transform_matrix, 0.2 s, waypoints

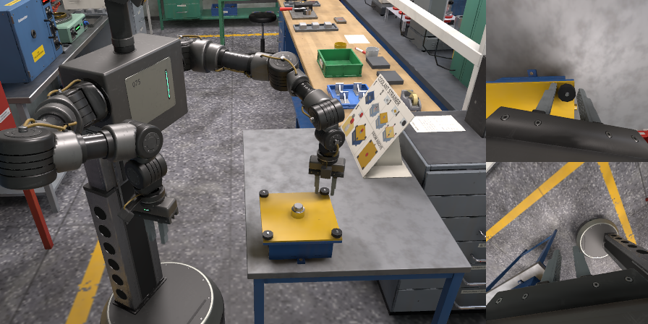R 379 -337 1072, 0 0 -100, -99 -16 0, 23. L 652 183 963, 0 0 -100, 97 25 0, 40. Base. Camera 969 -945 1814, -41 74 -54, 88 47 -3
right matrix: 0.156 -0.988 0.001 0.379 -0.988 -0.156 0.003 -0.337 -0.003 -0.002 -1.000 1.072; gripper: 0.023
left matrix: -0.247 0.969 0.004 0.652 0.969 0.247 0.003 0.183 0.002 0.005 -1.000 0.963; gripper: 0.040
base: 0.000 0.000 0.000

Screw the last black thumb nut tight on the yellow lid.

right matrix: 0.156 -0.988 0.001 0.379 -0.988 -0.156 0.004 -0.337 -0.004 -0.001 -1.000 1.072
left matrix: -0.723 0.691 0.002 0.652 0.691 0.723 0.005 0.183 0.002 0.004 -1.000 0.962
